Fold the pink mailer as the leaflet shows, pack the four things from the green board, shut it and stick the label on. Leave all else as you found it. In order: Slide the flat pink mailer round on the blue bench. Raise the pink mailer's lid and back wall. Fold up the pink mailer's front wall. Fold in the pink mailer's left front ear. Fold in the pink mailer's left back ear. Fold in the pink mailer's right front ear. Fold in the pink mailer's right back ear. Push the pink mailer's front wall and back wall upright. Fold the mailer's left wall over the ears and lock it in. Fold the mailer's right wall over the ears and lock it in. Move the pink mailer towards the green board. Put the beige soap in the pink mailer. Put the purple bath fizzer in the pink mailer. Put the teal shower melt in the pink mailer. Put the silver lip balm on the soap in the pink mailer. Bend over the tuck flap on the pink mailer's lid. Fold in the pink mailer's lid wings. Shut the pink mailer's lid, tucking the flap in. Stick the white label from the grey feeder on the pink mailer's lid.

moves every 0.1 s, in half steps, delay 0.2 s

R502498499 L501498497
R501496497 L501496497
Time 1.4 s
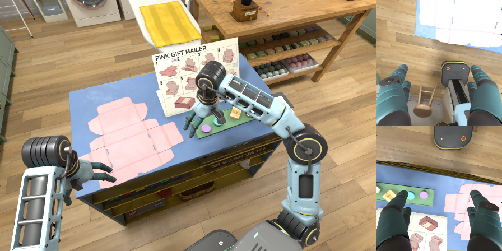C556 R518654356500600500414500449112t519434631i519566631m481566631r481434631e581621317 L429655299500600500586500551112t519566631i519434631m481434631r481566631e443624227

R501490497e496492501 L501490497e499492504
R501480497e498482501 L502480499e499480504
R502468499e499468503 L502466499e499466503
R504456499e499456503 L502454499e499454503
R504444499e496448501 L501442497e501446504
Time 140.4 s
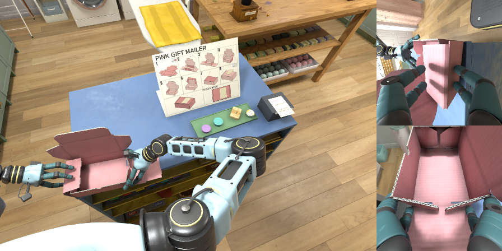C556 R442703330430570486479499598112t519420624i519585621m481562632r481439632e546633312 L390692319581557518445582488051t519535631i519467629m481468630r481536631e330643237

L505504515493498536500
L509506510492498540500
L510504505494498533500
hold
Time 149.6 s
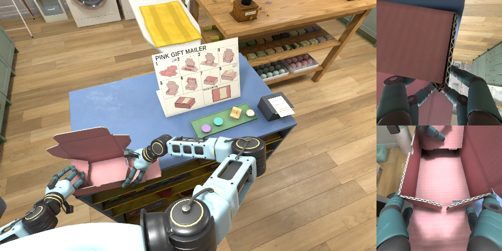C556 R442703330430570486480499598112t520431630i519585621m481563632r481437630e546633313 L391693322490552585404517478037t519521631i519468631m481489631r481504631e337654230

Lt500496499i500507499m500506497r500494497
Lt500485495i500524494m500522488r500478487
Lt500476489i500539484m500534475r500465474
Lt500477488i500539482m500535472r500464471
Li500529486m500535472
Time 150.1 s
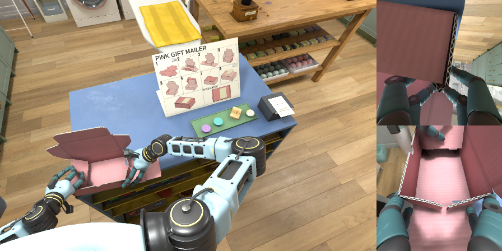C556 R442703330430570486479499598112t520431630i519585621m481563631r481437631e545633313 L391693322490552585404517478028t519517630i519472630m481493631r481504631e337654230

Lt500481490i500519490m500536471r500466471
Lt500479489i500521489m500539470r500464470
L502498499i500521488m500539469
Li500522487r500463469
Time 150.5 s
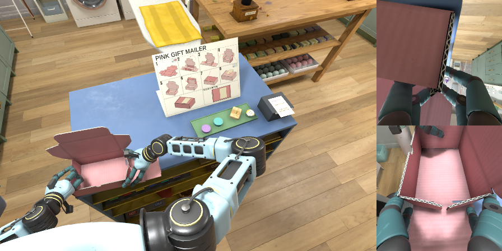C556 R442703330430570486479499598112t520431630i519585621m481563631r481437631e546633312 L391694323489552585404517477006t519511627i519489627m481494630r481501629e337654230

Lm500540468
hold
hold
hold
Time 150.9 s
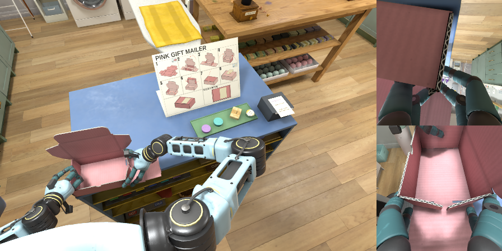C556 R442703330430570486479499598112t520431630i519585621m481563631r481437631e546633312 L391694323489552585404516478005t519510627i519488627m481492631r481501630e337654230

L502498499
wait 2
L502502499497500497500
L502506499495500497500
L503508501492500496500
L503510501492500496500e497496511
Rm500498500 L503510501492502496500
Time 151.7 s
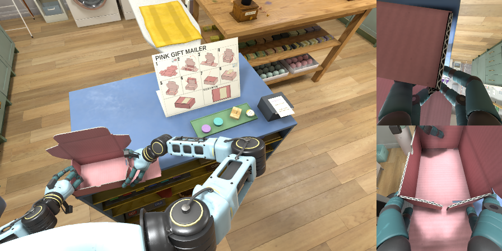C556 R442703330430570486479499598112t520431630i519585621m481563631r481437631e546633312 L390694323489553584404516478005t519509627i519488627m481492631r481501630e337654230

Rm500498499 L503514501491502497500
Rm500499499r500502500 L503516501490502495500
Rm500498499r500503500 L503518501490500495500
Rm500496500 L503518501490500495500t500482490i500524485
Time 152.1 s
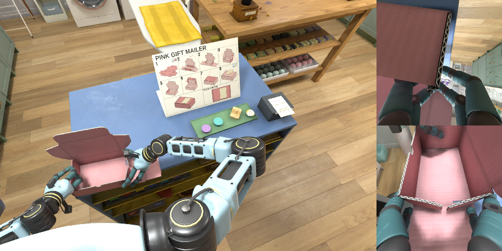C556 R442703330430570486479499598112t520431630i519586621m481564630r481438631e545633313 L390695323491555583404517478003t518509627i519490627m481492631r481500630e336652231

Rm500494501
Rm500493503r500502501
Lm500542467
Rm500500501r500499500
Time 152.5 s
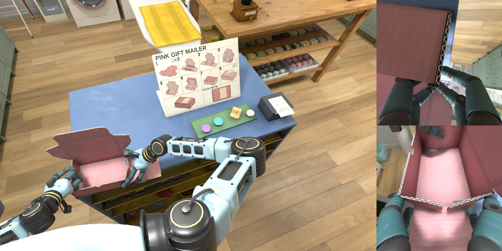C556 R442703330430570485479499598112t520432630i519586621m481562630r481439631e545633313 L390695323491556582404517478003t518509627i519490627m481491632r481500630e336652231

Rm500500501r500499500
Rm500500501
Rm500499502
Rm500498502
L504512501
Rm500497501 L504504501494500500500
L504502501492500507500
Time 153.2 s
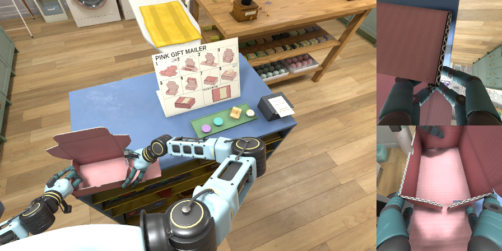C556 R443703330430570486479499598112t520432631i519586621m481562632r481438631e545633313 L390695323491556582404517478003t518509627i519490627m481491632r481500630e336652231

L504502501490500514500
L504502501490500514500i500524484m500540469
hold
L503506501
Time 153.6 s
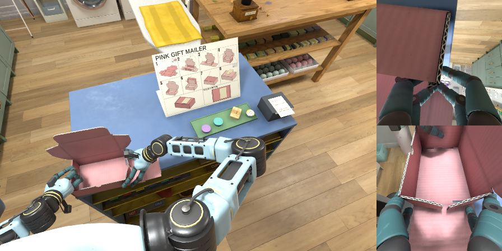C556 R443703330430571486479499598112t520432630i519586621m481562632r481438631e546633312 L390694323488557581403512477003t518509627i519490627m481493631r481500630e337653233

L503508501
L503512501
L502514499
L502516499
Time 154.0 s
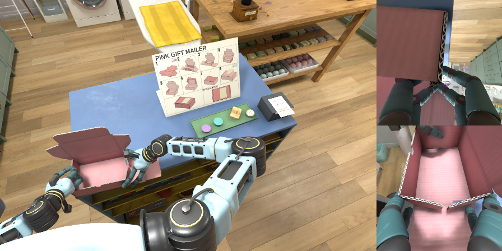C556 R442703330430571486479499598112t520432630i519585621m481562632r481438631e546633313 L391694323486558580403509477003t518509627i519490628m481493631r481500630e337654233

L502518499
Rm500500499
Rm500501498
Rm500503497
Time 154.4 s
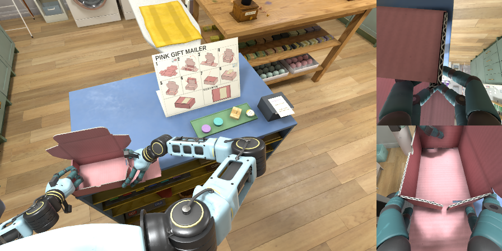C556 R442703330430570486479499598112t520432630i519586621m481562632r481438631e545633313 L391694323486557581403509477003t518509627i519490628m481493631r481500630e337654233

Rm500502498
Rm500501499 Lm500541467
Rm500499500
Rm500498502
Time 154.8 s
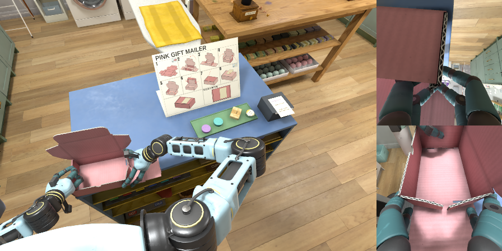C556 R442703330430570485479499598112t520432630i519586621m481563630r481438631e545633313 L391694323486557581403509477003t518509627i519490627m481493631r481501630e337654233

hold
Lt500483491i500522486m500539470r500465471
Lt500486493i500519489m500535475r500467475
Rm500497501 L503520501t500487494i500516490m500533477r500469477
Rm500496502 Lt500488495i500514492m500532479r500471479
Rm500495502 Lt500489495i500513492m500532479r500472480
Rm500494502 Li500512493m500530481r500473481
Rm500493502 Lt500490496r500473482
L502522499i500511494m500529482
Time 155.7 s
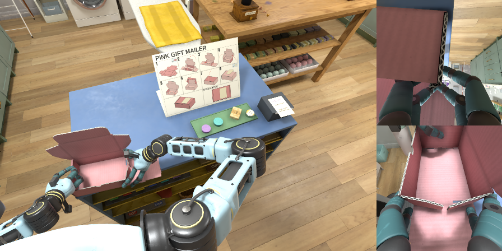C556 R443703330430570486479499598112t520432630i519586621m481563631r481438631e545633313 L391694323486557581403509477004t518509628i519489627m481493631r481501630e337654233

Lr500474483
Lt500491496
Lm500528483r500475483
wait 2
Rt500503501i500494504m500499500
Rt500501500i500501500m500501500
R497506499t500498499m500502500r500498500
Rt500495498i500499501m500504500r500495500
R498504501t500486491i500499500m500517491r500484492
Rt499476483i500503497m500534477r500471482
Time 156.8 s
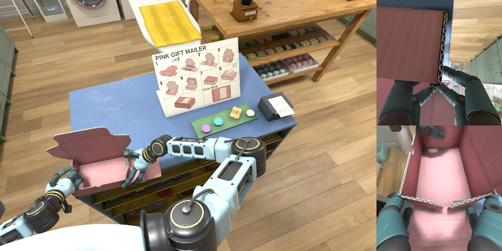C556 R443703330431571486479499598112t520431630i519589619m481564631r481437631e545633313 L391694323486557581403509477004t518509628i519489627m481492631r481501630e337654233

Rt499479485i500505495m500537472r500473483
Ri500506494m500521484
Ri500504496m500506495
Ri500502498m500499501
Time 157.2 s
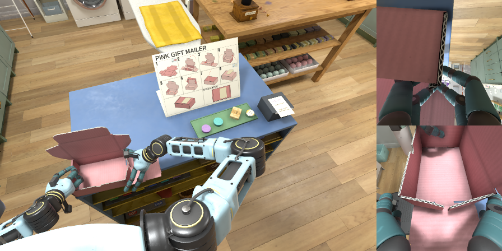C556 R442704330431571485479499598112t519407614i519592615m481594613r481410617e545633313 L391694323486557581403509477004t518509628i519489627m481493631r481500630e337654233

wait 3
R501498502
hold
hold
R509494503
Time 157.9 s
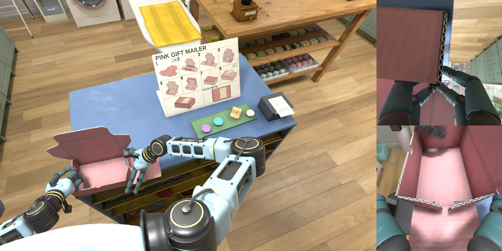C556 R442703330431571485478500598112t519405612i519594613m481595612r481405613e545633313 L391694323486557581403509477004t518509628i519489627m481492631r481500630e337654233

R526482508
R544472513
R556466515
R562464515
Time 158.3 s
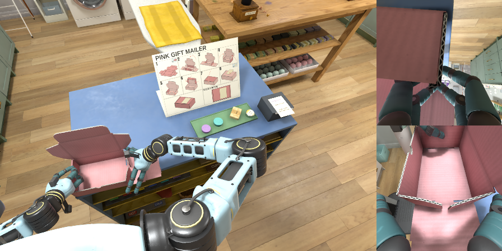C556 R444702330431571485479500598112t519405612i519594613m481595612r481405613e546632312 L391694323486557581403509477004t518509628i519489627m481492631r481500630e337654233

R562464515
R552470512
hold
R516492505
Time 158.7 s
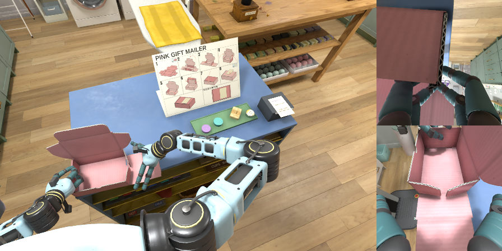C556 R453697332431571485479499598112t519405612i519594613m481595612r481405613e553628308 L391694323486557581403509477004t518509628i519489627m481492631r481500630e337654233

hold
hold
R499500503
hold
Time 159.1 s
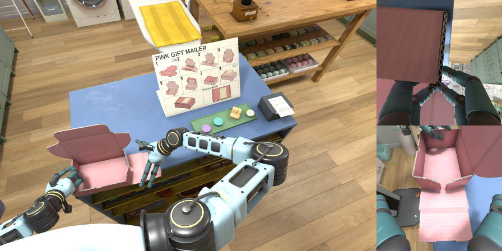C556 R457694333431571485478500598112t519405612i519594613m481595612r481405613e555626305 L391694323486557581403509477004t518509628i519489627m481492631r481500630e337654233

Rt500506506i500497503m500496504r500504503
Rt500531521i500481515m500479516r500522517
Rt500561528i500448527m500448527r500552527
Rt500586518i500431524m500431524r500569524
Rt500596491i500436514m500436514r500563514
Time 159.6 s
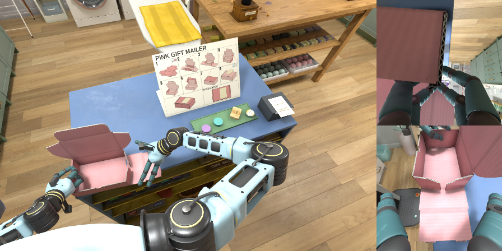C556 R457694333431571485479500598112t519421626i519586620m481586621r481415621e555626305 L391694323486557581403509477004t518509628i519489627m481492631r481500630e337654233

Rt500573479m500458504
Lm500528483r500476483
Rt499513493i500494500m500491499r500509499 Lm500526483r500477483
Rt494504497i500482495m500492495r500505495 Li500510495r500477484
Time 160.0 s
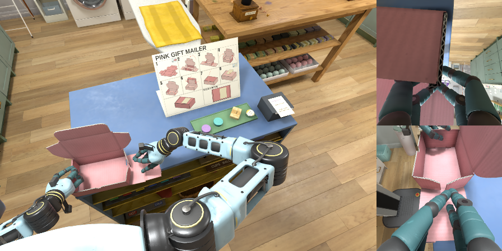C556 R457694333431571485478500598000t519518630i519528641m481518641r481482641e555626305 L391694323486557581403509477004t518509628i519489627m481492631r481500630e337654233

Rt490494500i500483484m500494484r500504484 Lr500478484
Rt486484502i500485470m500497471r500502470 Lm500525484r500479484
Rt487484501i500489470m500502469r500499471 L502522499m500525484
Ri500490474m500505477r500497480 Lm500524484r500480485
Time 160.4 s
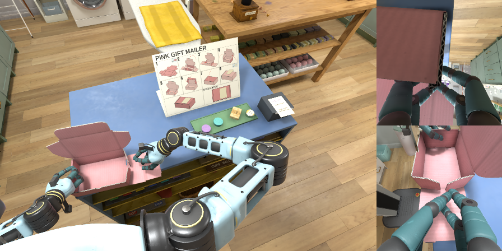C556 R457694333431571485479500598000t512515631i519523636m481509633r481489634e555626305 L391695323486557581403509477004t518509628i519489628m481492631r481500629e337654233

Rt496494500i500500489m500504488 Lr500481485
Ri500502497r500496497 Lm500522485r500482485
Rt499499500i500501497m500501498r500499497
R484488503500500506500r500500496 Lm500523486r500481487
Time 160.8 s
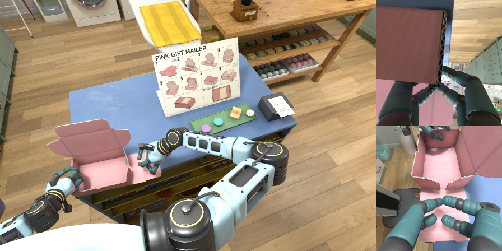C556 R457694333431571485479500598000t502500632i519514609m481512606r481487609e555626305 L391695323486558580403509477004t518509627i519489627m481492629r481501628e337654233

R457464504499502515500i500499497 Lr500480487
R428446505499504523500t499501500i500499498 Lm500525487r500479488
R408440501498506526500
R395452494499504523500e460512538 Lm500527486r500478487
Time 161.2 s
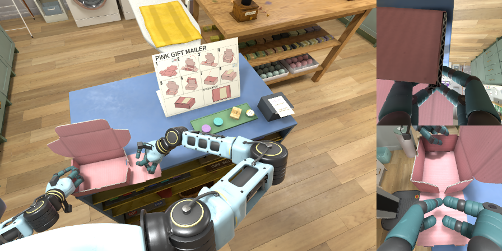C556 R452690334427566485479499598000t502500632i519513606m481512605r481487606e554627306 L391695323486558580403509477004t518509627i519489627m481491629r481501627e337654234

R386474487e444518548 Lr500477487
R382494480
R383508477 Lm500527485
R393518476 Lr500477486
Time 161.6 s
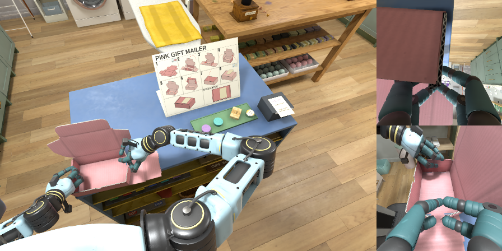C556 R438685332421559486481497598000t501500632i519513606m481513605r481487605e550629311 L391695323486558580403509477004t518509627i519489627m481492630r481501628e337654233

R405528479
R418540481 Lm500529484r500476486
R429552483
R439560486e439528518
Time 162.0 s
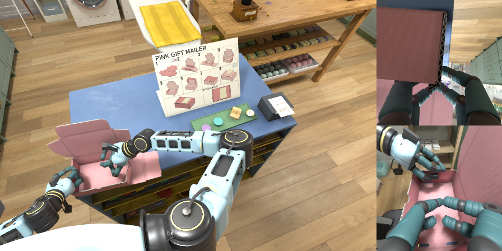C556 R420688328420559486481497598000t501500632i519513606m481513605r481487605e535634320 L391695323486557581403509477004t518509627i519488627m481492631r481500629e337654233

R446564488
R451562491
R455560490
R457552491
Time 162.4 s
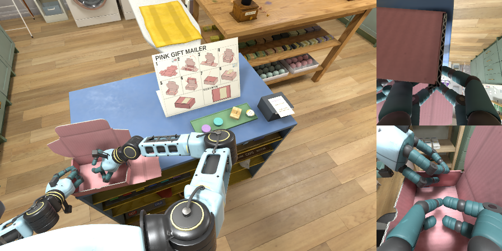C556 R411696326420558486481497598000t501500632i519513606m481513605r481487605e527637322 L391695323486557581403509477004t518509628i519488628m481491631r481500629e337654233

R460540492
R467526494
hold
hold
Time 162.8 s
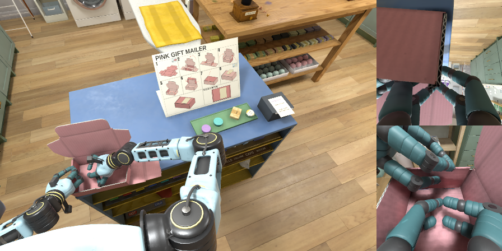C556 R404704324420559486481497598000t501500632i519513606m481513605r481487605e518643322 L391695323486557581403509477004t518509628i519488628m481492631r481500629e337654233

hold
R499502503
hold
hold
Lt500509500m500519491r500485492
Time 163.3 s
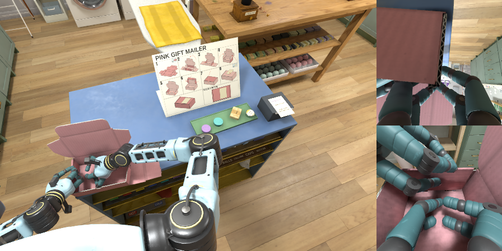C556 R403704324420559487481497598000t501500632i519513606m481513605r481487605e517643322 L391695323486557581403509477004t518509628i519488628m481491631r481500629e337654233

Lt500507499
L501522502t500506498
Lt500506500
Lt500503501
Lt500501502r500490496
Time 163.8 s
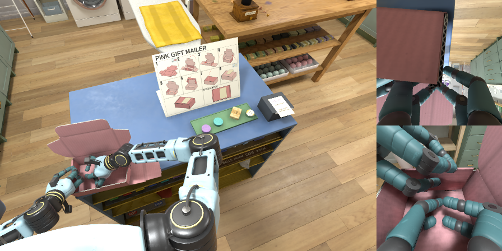C556 R403704324420559487481497598000t501500632i519513606m481513605r481487605e517643322 L391695323486557581403509477010t518515627i519489627m481491632r481501629e337654233

hold
Lm500512495
hold
hold
Lr500494498
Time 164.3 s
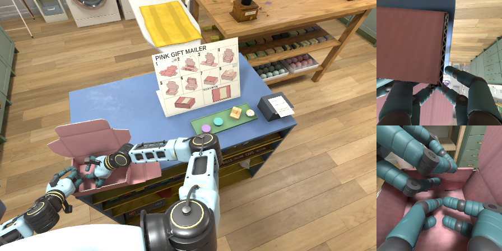C556 R403704324420559487481497598000t501500632i519513606m481513605r481487605e517643322 L391695323486557581403509477012t518517628i519489627m481491632r481501629e337654233

L499524503
L499524504m500507497
L497526505
hold
L498526507
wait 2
